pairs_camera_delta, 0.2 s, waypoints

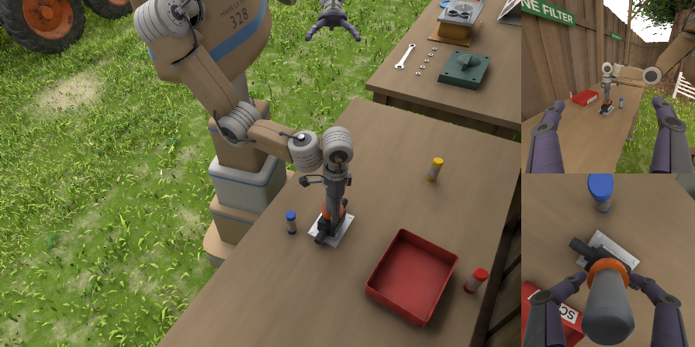R 195 96 936, 11 66 74, 2 -75 67, 65, tips 0 -41 146, 0 40 147. L 218 -411 1037, -12 79 -60, -99 -6 12, 126, tips 0 75 146, 0 -74 147. Base. Camera 1711, -11 -66 -74

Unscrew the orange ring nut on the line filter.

R: position x=+0 y=+0 z=+1 rotation rx=+3.3 ry=+20.2 rz=+22.6 grip=+1 thumb thumb_x=+0 thumb_y=+0 thumb_z=+0 index index_x=+0 index_y=+0 index_z=+0 | L: position x=+0 y=+0 z=+0 rotation rx=+0.0 ry=+0.0 rz=-0.1
